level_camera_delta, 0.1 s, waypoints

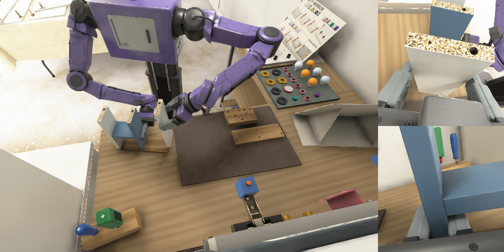R -236 698 417, -8 0 -100, -100 -1 8, 20. L -100 554 414, -74 67 6, 7 0 100, 80. Base. Camera 799, -1 83 56, 100 2 0

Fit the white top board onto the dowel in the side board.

R500499500500499502480 L496512505500500506490 B500500500
